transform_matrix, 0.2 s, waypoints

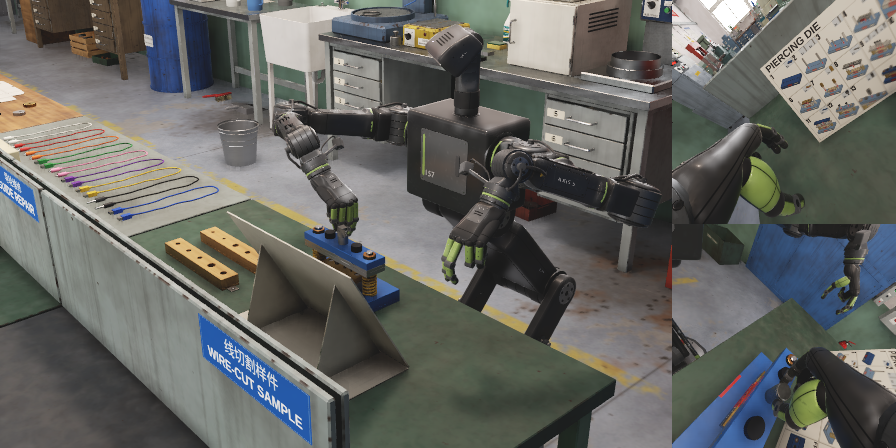R 437 3 168, -1 -2 -100, -16 99 -2, 10, tips 15 30 124, 15 66 125, 6 44 69, -10 40 61, -21 40 56. L 438 395 210, 0 0 -100, -100 -1 0, 68, tips 15 -5 124, 24 -88 126, 6 -89 125, -10 -40 66, -21 -39 59. Base. Camera 1504 1343 939, -56 -72 -41, -78 63 -3
right matrix: -0.987 -0.161 -0.005 0.437 -0.161 0.987 -0.017 0.003 0.008 -0.016 -1.000 0.168; gripper: 0.010; thumb: 0.015 0.030 0.124; index: 0.015 0.066 0.125; middle: 0.006 0.044 0.069; ring: -0.010 0.040 0.061; little: -0.021 0.040 0.056
left matrix: 0.011 -1.000 -0.004 0.438 -1.000 -0.011 0.000 0.395 0.000 0.004 -1.000 0.210; gripper: 0.068; thumb: 0.015 -0.005 0.124; index: 0.024 -0.088 0.126; middle: 0.006 -0.089 0.125; ring: -0.010 -0.040 0.066; little: -0.021 -0.039 0.059
base: 0.000 0.000 0.000

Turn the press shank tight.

right matrix: -0.973 0.229 -0.006 0.437 0.229 0.973 -0.009 0.003 0.004 -0.010 -1.000 0.167; gripper: 0.000; thumb: 0.016 0.040 0.121; index: 0.016 0.054 0.122; middle: 0.006 0.044 0.066; ring: -0.010 0.040 0.058; little: -0.021 0.040 0.054
left matrix: 0.011 -1.000 -0.004 0.439 -1.000 -0.011 0.001 0.396 -0.001 0.004 -1.000 0.209; index: 0.024 -0.089 0.125
